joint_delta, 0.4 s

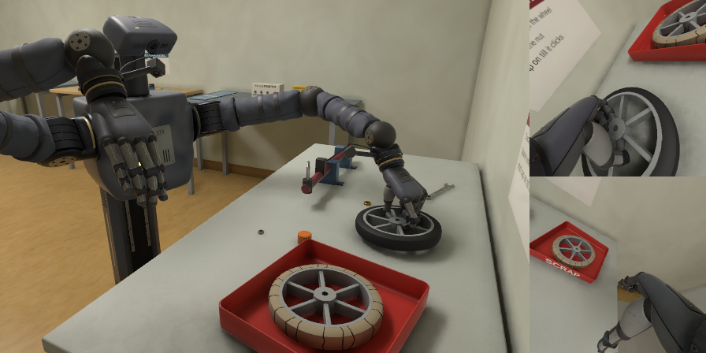R joints 126 51 -96 106 87 -84 56, 531 -209 221, 0 0 -100, 100 0 0, 96, tips 15 -12 123, 21 106 124, 4 106 125, -13 107 122, -28 104 102. L joints 106 47 -115 70 104 -42 1, 701 319 27, 5 -2 -100, -95 32 -5, 19, tips 17 -22 108, 18 -68 108, 6 -44 64, -10 -41 57, -22 -41 51. Torso joints 500. Base. Camera 1069 -427 434, -70 62 -35, 66 75 0

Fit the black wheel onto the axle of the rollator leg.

R501500500500500500500500t500500500i500500500r500500500l500500500 L609582495648470428551486t501489495i502513495m500499499r500499499l500499500 B500500500
